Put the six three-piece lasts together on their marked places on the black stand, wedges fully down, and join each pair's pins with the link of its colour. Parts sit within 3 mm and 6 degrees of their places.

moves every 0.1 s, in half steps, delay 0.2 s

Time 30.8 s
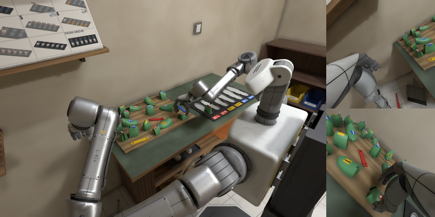C534 R523679500500600500425500566056t513514634i525587635m507587635r489544571e621607523 L424631386500600500571500430104t509510633i525388635m507387635r489387631e452632296

Re498504502
R502504500
hold
hold
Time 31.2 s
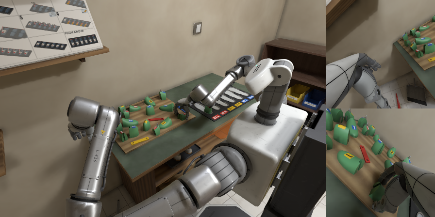C534 R524685500500600500425500566056t513514634i525587635m507587635r489544571e620611523 L424631386500600500571500430104t509510633i525388635m507387635r489387631e452632296

Rt501504500i500498500m500498500
Rt501508500i500495500m500495500
Rt501507500
Rt501505500i500495500m500495500
Rt501504500i500495500m500495500
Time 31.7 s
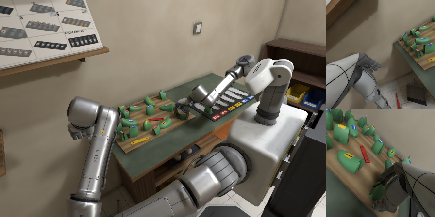C534 R523685500500600500425500566051t513518634i525585635m507585635r489544571e620611523 L424631386500600500571500430104t509510633i525388635m507387635r489387631e452632296

Rt501504500i500495500m500495500
Rt500500499i501500500m500499500
Rt501510498i500497499m500497499r500500499
R504498498t502520495i499492498m500492497r500500497
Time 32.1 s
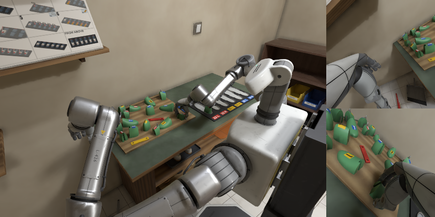C534 R523685500500600500425500566041t514522635i526579635m507580636r489544571e620611523 L424631386500600500571500430104t509510633i525388635m507387635r489387631e452632296

Rt502527493i498488497m500488496
R502494500t502525494r500500497
R502478502500498500500t502525494i499487498m499487497r500500497
R506460504500494500500t502524493m499487496r500500497
R523446516500478500500t502524493r500500497
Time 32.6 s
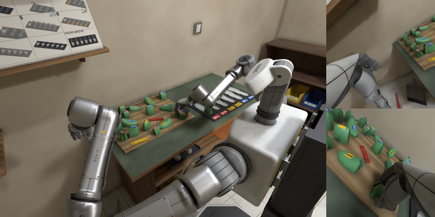C534 R524685500500600500425500566038t514525634i525579635m507579635r489544568e620610523 L424631386500600500571500430104t509510633i525388635m507387635r489387631e452632296

R542442533500458500500t502524493r500501497
R562454550500438500500t502524493m500488496r500501497
R574470557498428500500t502525493r500501497
R570484555498430500500t502525493e588446462
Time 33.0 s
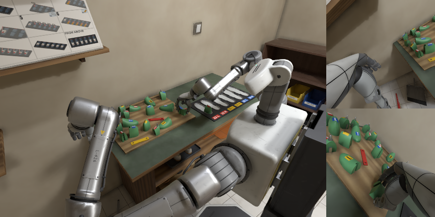C534 R528675504501600500415500553038t514525634i526578635m507579635r489544564e631603521 L424631386500600500571500429104t509510633i525388635m507387635r489387631e452632296

R562492550498438500500t502525493r500501498e554450468
R554496548500444500500t502525493e531464478
R553498546500444500500t502525493r500502499
R555500544500444500500t502525493e514504495
